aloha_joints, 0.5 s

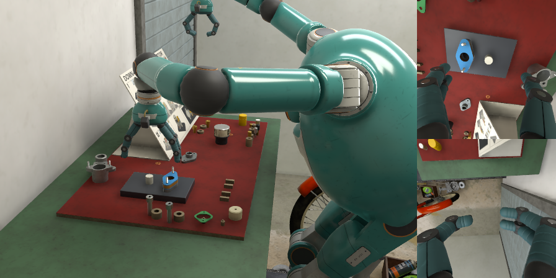R joints 112 85 -60 57 90 -113 -2, 540 -526 297, 1 0 -100, 100 1 1, 42, tips 0 -30 129, 12 29 130, -12 29 130. L joints 108 67 -77 100 -84 85 62, 526 197 111, 0 0 -100, 100 9 0, 126, tips 0 73 146, 12 -72 147, -12 -72 147. Torso joints 392. Base. Camera 188 1229 610, 16 -91 -39, -98 -18 2
[1.880, 1.173, -1.343, 1.748, -1.470, 1.489, 1.088, 1.00, 0.000, 0.073, 0.146, 0.012, -0.072, 0.147, -0.012, -0.072, 0.147, 1.953, 1.486, -1.050, 0.989, 1.570, -1.969, -0.028, 0.34, 0.000, -0.030, 0.129, 0.012, 0.029, 0.130, -0.012, 0.029, 0.130, 0.392, 0.000, 0.000, 0.000]

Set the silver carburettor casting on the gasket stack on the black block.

[1.883, 1.140, -1.344, 1.685, -1.473, 1.493, 1.073, 0.84, 0.000, 0.062, 0.146, 0.012, -0.060, 0.146, -0.012, -0.060, 0.146, 1.953, 1.486, -1.050, 0.989, 1.570, -1.969, -0.028, 0.33, 0.000, -0.030, 0.129, 0.012, 0.029, 0.130, -0.012, 0.029, 0.130, 0.392, 0.000, 0.000, 0.000]
